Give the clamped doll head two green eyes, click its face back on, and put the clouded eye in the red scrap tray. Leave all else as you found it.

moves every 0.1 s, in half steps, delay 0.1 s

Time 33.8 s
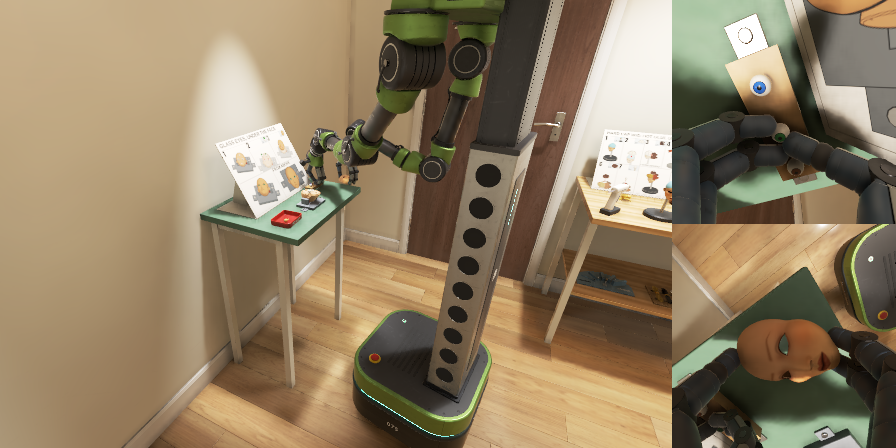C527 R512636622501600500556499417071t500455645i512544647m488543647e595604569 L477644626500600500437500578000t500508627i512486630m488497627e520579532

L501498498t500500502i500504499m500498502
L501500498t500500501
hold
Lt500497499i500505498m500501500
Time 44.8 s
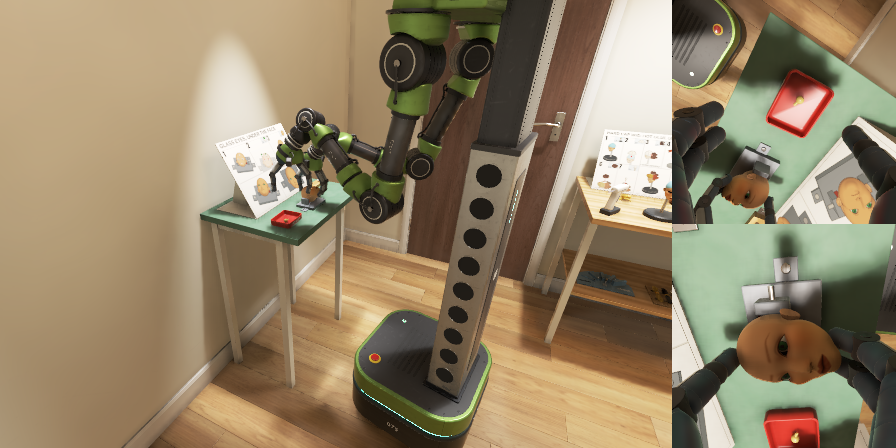C527 R476632575496600501590504457071t500455645i512544645m488543645e577600563 L462612528500600500400500501099t500559646i512442647m488442647e534604481

R504496500
R504492500
R504492500
hold
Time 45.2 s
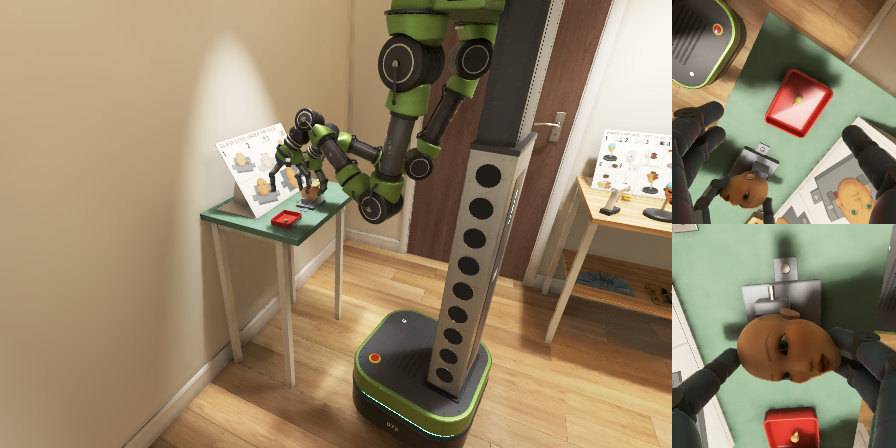C527 R476631575497600501590503457071t500455645i512544646m488543646e577600563 L462612529500600500400500501099t500559646i512442647m488442647e534604481

hold
R503496499
R503498499t500520498i500484499m500485499
Rt500507500i500495500m500495500
Rt500499500i500501500m500501500
Rt500498500i500502500m500502500
Rt500498500i500503500m500503500
Rt500497500i500504500m500504500
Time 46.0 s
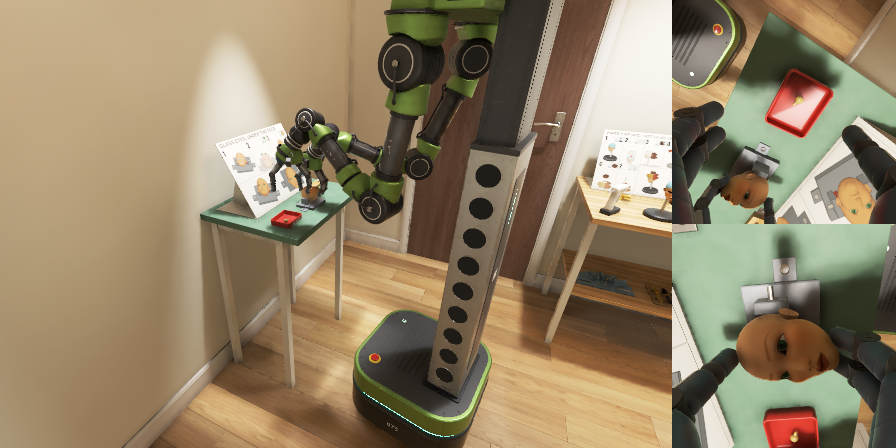C527 R476631574497600501590503457076t500452645i512546646m488545646e576600563 L462612529500600500400500501099t500559646i512442647m488442647e534604481

Rt500491500i500509500m500510500
Rt500492500i500507500m500508500
Rt500495500
Rm500502500
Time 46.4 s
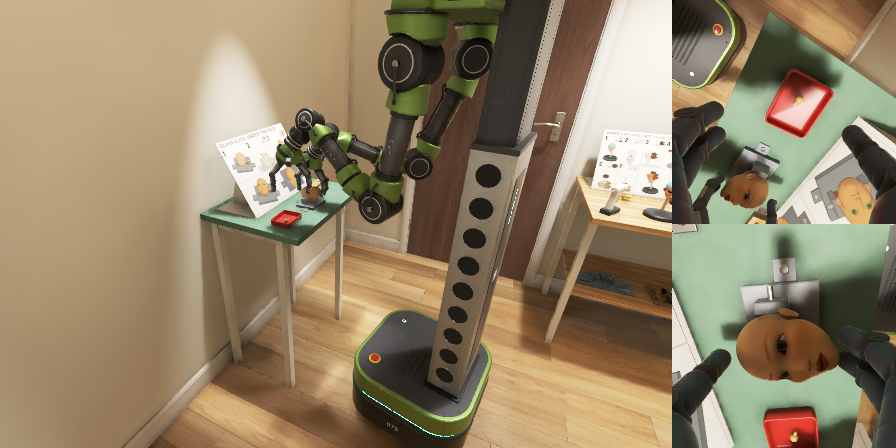C527 R476631574497600501590503457092t500444645i512554646m488554646e576600563 L462612529500600500400500501099t500559646i512442647m488442647e534604481

Rt500498500i500503500m500503500
R503484499t500496500i500505500m500504500
R504468500t500498500i500503500m500503500
R508440502500502500500t500491500i500510500m500510500
R519420508500506500500t500483500i500517500m500517500
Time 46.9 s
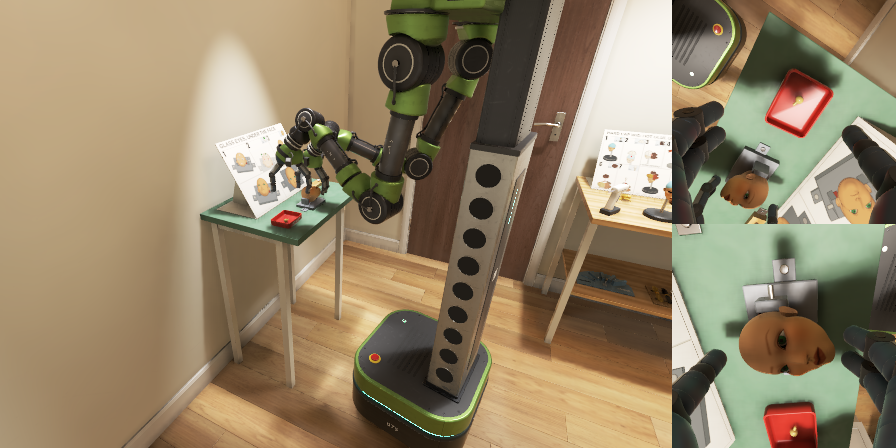C527 R477625575497600501590503457107t500438645i512561646m488561647e575599563 L462612529500600500400500501099t500559646i512442647m488442647e534604481

R544414519500514500500m500514500
R571418532499524497500t500491500i500509500m500509500
R589426537497530496500
R593432539498532495500
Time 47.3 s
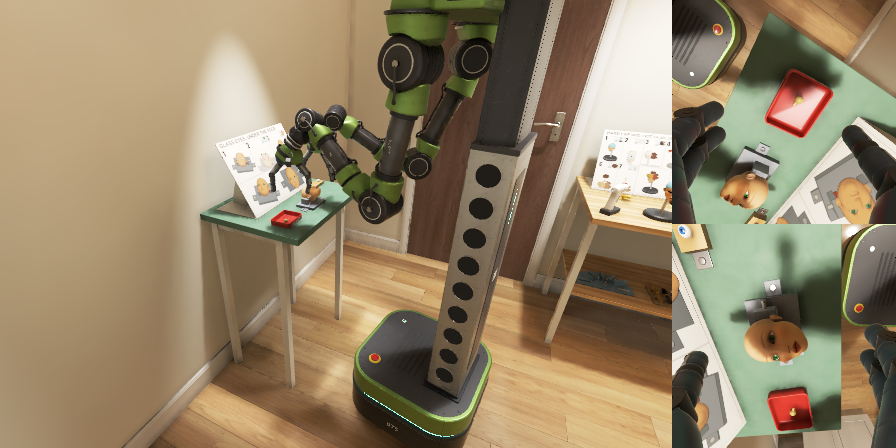C527 R488611580498600500583502445126t500425645i512574646m488574646e577600564 L462612529500600500400500501099t500559646i512442647m488442647e534604481

R576446532498526495500
R554462522498518495500
R530480512499510497500
hold
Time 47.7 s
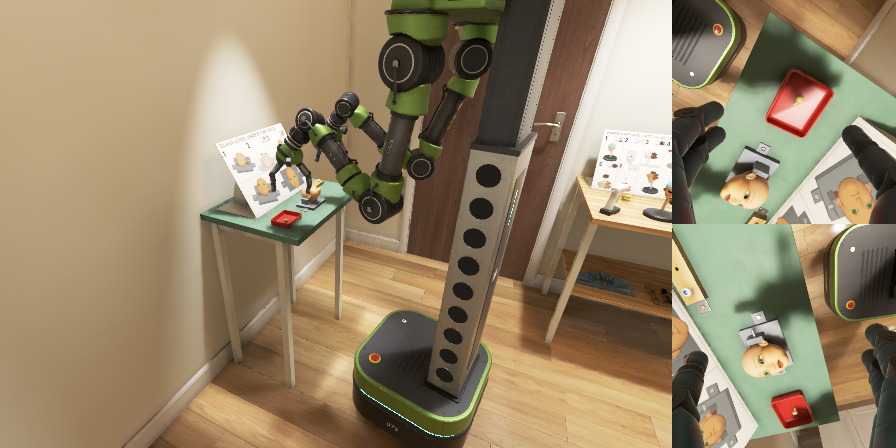C527 R497605584500600499577500436126t500425645i512574646m488574647e579601565 L462612529500600500400500501099t500559646i512442647m488442647e534604481

hold
hold
hold
hold
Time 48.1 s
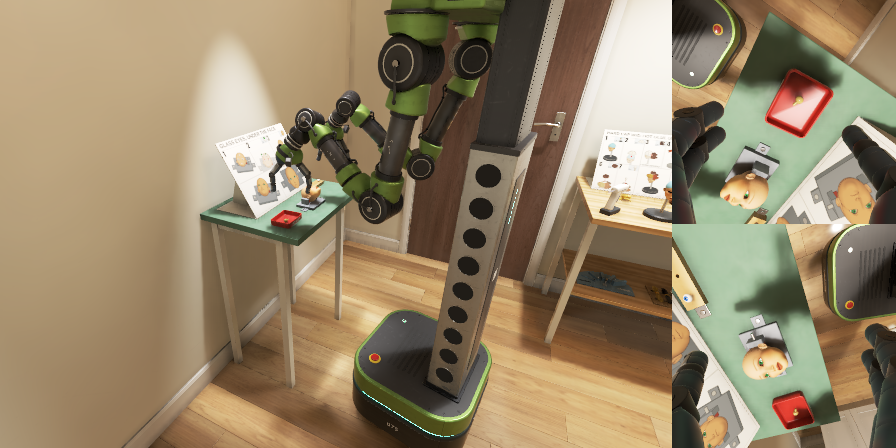C527 R497605584500600500577500436126t500425645i512574646m488574647e579601565 L462612529500600500400500501099t500559646i512442647m488442647e534604481

hold
hold
hold
hold
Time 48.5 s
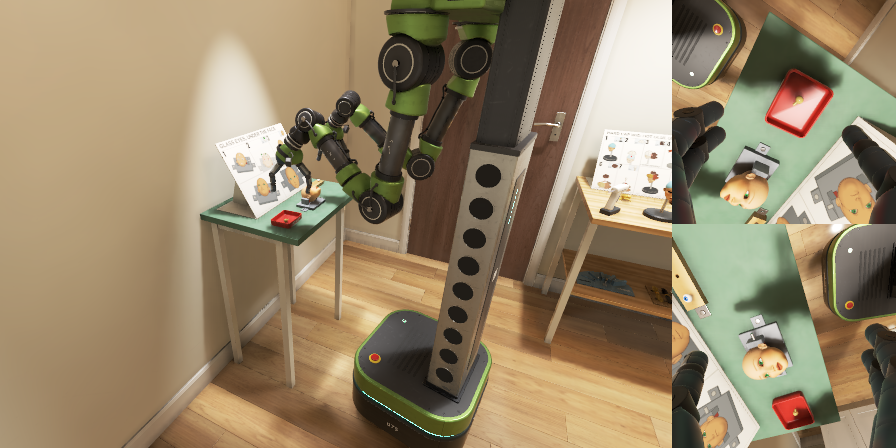C527 R497605584500600500577500436126t500425645i512574646m488574647e579601565 L462612529500600500400500501099t500559646i512442647m488442647e534604481

hold
hold
hold
hold
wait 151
done
